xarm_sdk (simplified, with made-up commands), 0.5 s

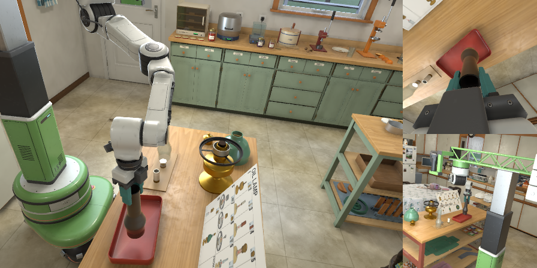R 601 -565 236, 0 0 -100, -40 -92 -1, 42. Base. Camera 782 -1098 840, 0 83 -56, 99 6 9
arm.set_servo_cartesian([601.1, -565.0, 235.7, -179.7, -0.2, -23.7])
arm.set_gripper_position(377)
base.move(0.0, 0.0, 0.0)

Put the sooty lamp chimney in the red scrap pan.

arm.set_servo_cartesian([599.9, -567.1, 225.4, -179.9, -0.3, -23.7])
arm.set_gripper_position(323)
base.move(0.1, 0.0, 0.0)
